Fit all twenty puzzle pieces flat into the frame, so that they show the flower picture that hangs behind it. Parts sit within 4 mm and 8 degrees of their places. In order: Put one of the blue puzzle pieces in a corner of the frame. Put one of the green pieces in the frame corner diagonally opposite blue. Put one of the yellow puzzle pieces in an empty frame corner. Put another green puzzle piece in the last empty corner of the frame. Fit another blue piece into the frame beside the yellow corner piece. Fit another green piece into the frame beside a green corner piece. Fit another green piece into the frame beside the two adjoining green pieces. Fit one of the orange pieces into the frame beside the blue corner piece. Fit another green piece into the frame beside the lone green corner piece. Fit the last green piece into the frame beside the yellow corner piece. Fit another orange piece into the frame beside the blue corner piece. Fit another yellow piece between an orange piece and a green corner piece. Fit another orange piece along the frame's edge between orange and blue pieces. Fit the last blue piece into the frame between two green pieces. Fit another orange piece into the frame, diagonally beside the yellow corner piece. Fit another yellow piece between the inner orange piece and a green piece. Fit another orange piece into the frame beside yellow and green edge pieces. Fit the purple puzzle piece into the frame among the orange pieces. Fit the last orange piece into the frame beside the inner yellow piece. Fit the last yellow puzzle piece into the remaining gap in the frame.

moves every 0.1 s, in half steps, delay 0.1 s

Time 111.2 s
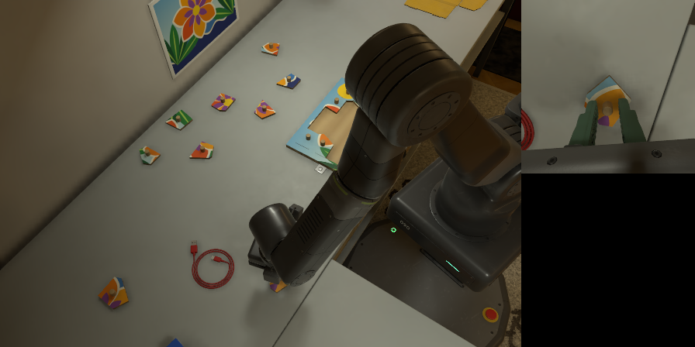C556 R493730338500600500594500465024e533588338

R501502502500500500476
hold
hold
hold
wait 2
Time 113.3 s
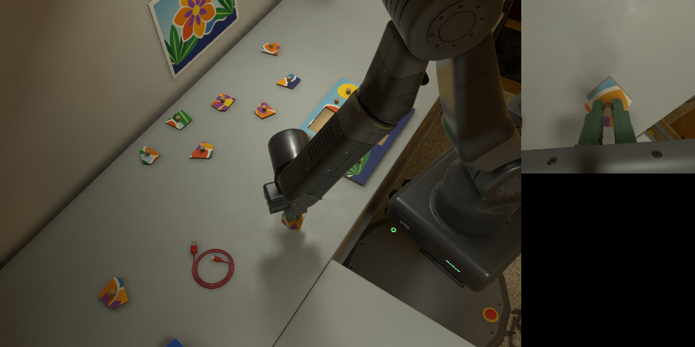C556 R503717371500600500594500533011e543577361

R533502608502434499500
R530502608502432499500
R530502608503432500500
R530500608501432502500
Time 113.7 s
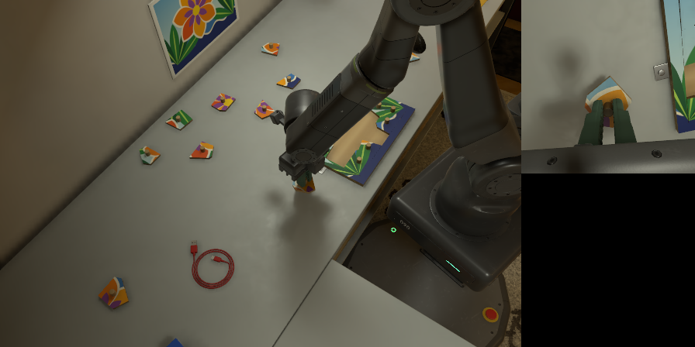C556 R510717394500600499567500574011e544576374

R530500608503434500500
R532502610503434500500
R532502607503432500500
R530502604502434499500
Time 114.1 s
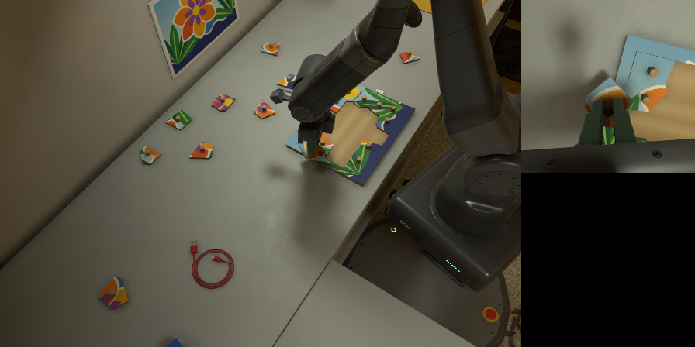C556 R516717417500600500524501597011e546576388

R528502598502440499500
R521508580502452499500
R517514558503464500500
R510526533503476500500
